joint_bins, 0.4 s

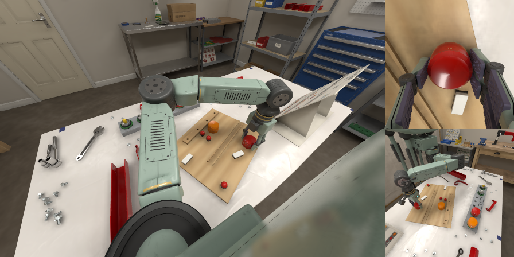R joints 12 104 87 108 76 88 -33, 408 -435 36, 0 0 -100, -100 -5 0, 55. Torso joints 577. Base. Head -29 48. Camera 225 -38 505, 59 -32 -74, -48 -88 0

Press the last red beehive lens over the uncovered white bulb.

123 139 113 123 114 140 134 97 128 128 128 128 128 128
